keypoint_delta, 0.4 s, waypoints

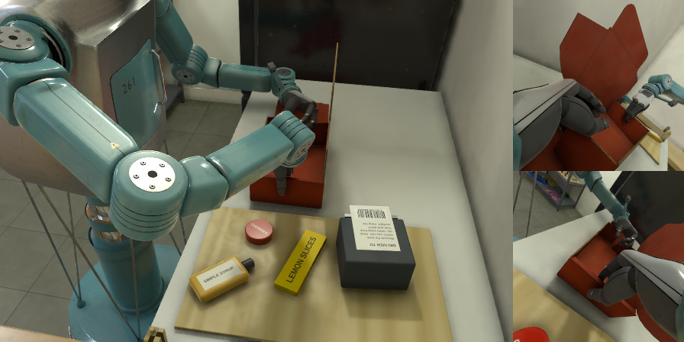R 54 623 722, -1 100 -3, 17 3 99, 2, tips 16 35 125, 16 58 125, 7 45 63. L 87 599 923, -40 17 -90, -90 13 42, 11, tips 15 -34 124, 21 -60 125, 5 -61 125. Base. Camera 675, 0 63 78, 100 1 0

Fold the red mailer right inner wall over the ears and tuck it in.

R502501508496500482503500520t499484499i499516500m500498506 L505422509496560526506559515t500505500i500496500m500496500 B500500500
